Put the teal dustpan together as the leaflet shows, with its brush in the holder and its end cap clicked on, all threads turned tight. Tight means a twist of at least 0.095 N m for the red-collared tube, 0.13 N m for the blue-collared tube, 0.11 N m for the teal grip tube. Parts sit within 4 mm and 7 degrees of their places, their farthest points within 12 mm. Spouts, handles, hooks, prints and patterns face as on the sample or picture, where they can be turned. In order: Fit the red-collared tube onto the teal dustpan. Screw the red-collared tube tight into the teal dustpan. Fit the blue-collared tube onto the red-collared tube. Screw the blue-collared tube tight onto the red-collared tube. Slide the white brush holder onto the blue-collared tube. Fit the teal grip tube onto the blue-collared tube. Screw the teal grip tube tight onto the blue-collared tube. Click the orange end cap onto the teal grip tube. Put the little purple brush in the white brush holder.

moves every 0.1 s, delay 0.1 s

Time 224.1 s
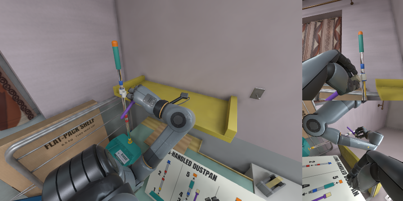C531 R546622279507553585454426550000t515538623i524548624m506550624r487551621e612572174 L485552352457542580573568504014t516473624i524442625m506441625r487443621e479626301 E550531

L488463500521496485500t503482495
L488464500521496485500
R500500500 L487466501521497485500e520483520
L486468503521497484500e524483514
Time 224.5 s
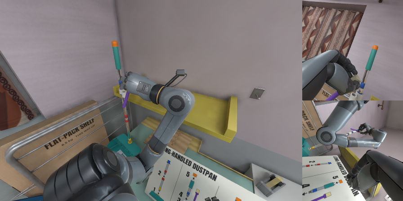C531 R546622279507553585454426550000t515538623i524548624m506550624r487551621e612572174 L479534352460522589587540529014t517473624i524442625m506441625r487444621e492618312 E550531

L484470505522497484500e523483511
L483473507521497485500e517484512
L480484513518498487500
L478495518514499489500
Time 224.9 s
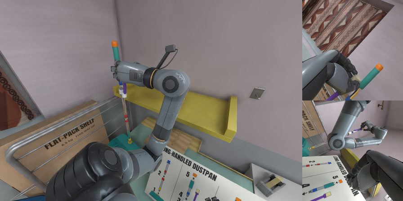C531 R546622279507552585454426550000t515538623i524548624m506550624r487551621e611572174 L471523356460504591591509540014t517473624i524442625m506441625r487444621e498611317 E550531

L483504518508499494500
L490509514t502484496i499511496m500503499
L496507507500500501500t502486496i499510496m500502499
Lt501487497i499509497
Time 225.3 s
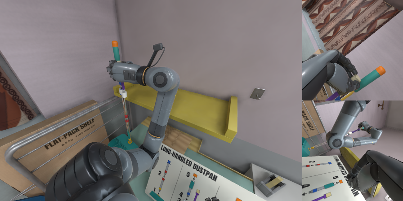C531 R546622279507553585454426550000t515538623i524548624m506550624r487551621e612572174 L466525362459500591591501541015t517473624i524442625m506441625r487444621e496612317 E550531

hold
hold
L502503500499500501500
L504505500498500502500
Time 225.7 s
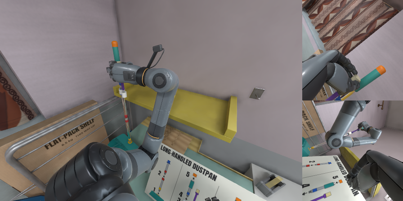C531 R546622279507553585454426550000t515538623i524548624m506550624r487551621e612572174 L466525362459500591591502541015t517473624i525442625m506441625r487444621e495614317 E550531

L503506500
L501505499
L500504499
L500504500
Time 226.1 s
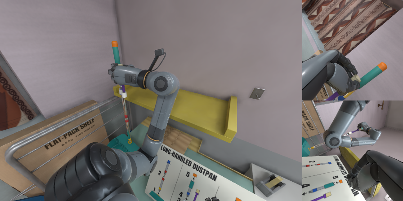C531 R546622279507553585454426550000t515538623i524548624m506550624r487551621e612572174 L467528362459500591591504541015t517473624i525442625m506441625r487444621e493615315 E550531

L500505500
L500505500
L500505500
L500504500
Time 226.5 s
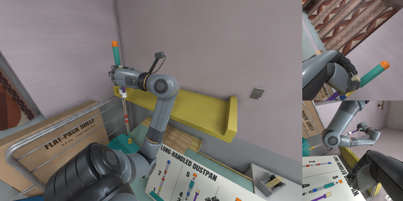C531 R546622279507553585454426550000t515538623i524548624m506550624r487551621e612572174 L467530362459500591591504541015t517473624i525442625m506441625r487444621e492617313 E550531

L500503500
L500501500
hold
hold
L500508500
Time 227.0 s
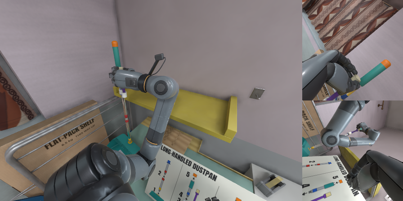C531 R546622279507553585454426550000t515538623i524548624m506550624r487551621e612572174 L467530362459500591591504541015t516473624i525442625m506441625r487444621e492618312 E550531

L500516501501500500500
L500521502e480513489
L502522503e478512490
Ri500502500 L504522504e479509491
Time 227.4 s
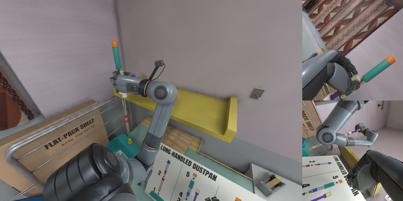C531 R546622279507553585454426550000t515538623i524548624m506550624r487551621e612572174 L468537363459499591591504541015t516473624i525442625m506441625r487444621e484623308 E550531

L506522505e484508490
L505519504
L503515502
L501508500
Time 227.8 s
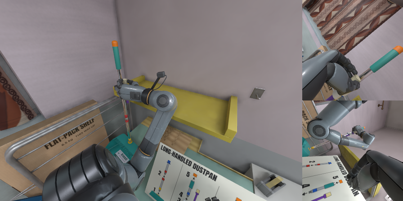C531 R546622279507553585454426550000t515538623i524548624m506550624r487551621e612572174 L470546364459499591591504541015t516473624i525442625m506441625r487444621e479626303 E550531

hold
L499500500
hold
Lt502490498i499507498m500501500
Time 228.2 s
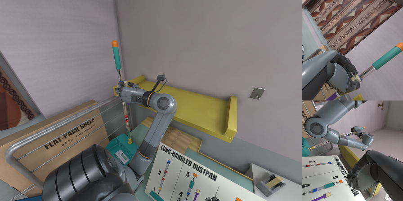C531 R546622279507553585454426550000t515538623i524548624m506550624r487551621e612572174 L470547364459499591591504541015t516473624i525442625m506441625r487444621e479626302 E550531

L501500500500501500500t501497499i500502499r500501500
Lt500501500i500499500m500499500r500499500
L501500501500501500500i500499500m500499500r500498500
L501500501t500501500i500498500m500498500r500497500
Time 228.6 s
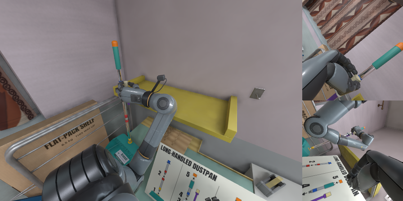C531 R546622279507553585454426550000t515538623i524548624m506550624r487551621e612572174 L470548364460499592592504540018t517475624i525440625m506440625r487443621e479626302 E550531

L502500500t500502500i500498500m500497500r500497500
L502499498t500505500i501493500m500492500r499493500
L504498492t500509500i501487500m500488500r499490500
L507496485t500510500i501485500m500486500r499486500
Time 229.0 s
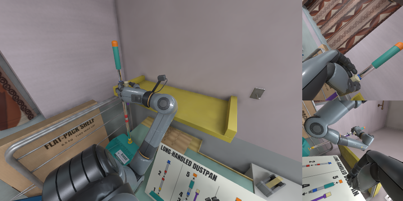C531 R546622279507553585454426550000t515538623i524548624m506550624r487551621e612572174 L471547364460499592592504540026t517478624i525435625m506434625r486437621e480626302 E550531

L512495478t500506500r499489500
L517494474t500501500r499491500
L522493474
L525494475500499501500
